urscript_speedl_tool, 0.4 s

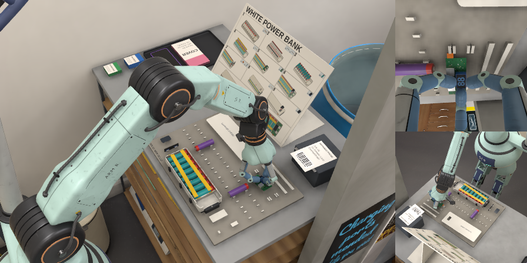R 193 1026 726, 22 94 -24, 97 -22 5, 15, tips 0 -17 133, 15 8 132, -11 6 133. Base. Camera 1062, 0 74 67, 100 0 0

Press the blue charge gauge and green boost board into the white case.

speedl(in_tool([0.002, 0.001, -0.001, 0.00, 0.00, 0.00]), a=5)
rq_move(254)
set_thumb([0.000, 0.000, 0.000])
set_index([0.000, 0.000, 0.000])
set_middle([0.000, 0.000, 0.000])
set_base([0.000, 0.000, 0.000])
